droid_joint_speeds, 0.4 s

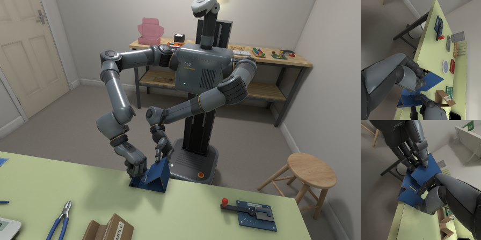R joints 78 56 -84 88 120 -32 -63, 661 -77 26, 33 11 -94, 4 99 13, 5, tips 16 31 123, 25 61 125, 6 44 68, -13 41 60. L joints 95 17 -110 98 49 -100 -91, 593 -9 66, 99 11 -8, 13 -71 69, 0, tips 17 -39 123, 24 -53 124, 6 -54 124, -13 -54 121. Torso joints 511. Base. Camera 1011 193 606, -77 -24 -59, -34 94 6

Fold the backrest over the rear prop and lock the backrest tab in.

[0.00, 0.00, 0.00, 0.00, 0.00, 0.00, 0.00, 1.00, 0.000, 0.000, 0.000, 0.000, 0.000, 0.000, 0.000, 0.000, 0.004, 0.000, 0.000, 0.000, -0.01, -0.34, -0.13, -0.39, 0.16, -0.17, -0.39, 1.00, 0.000, 0.000, 0.000, 0.000, 0.000, 0.000, 0.000, 0.000, 0.000, 0.000, 0.000, 0.000, 0.000, 0.000, 0.000, 0.000]
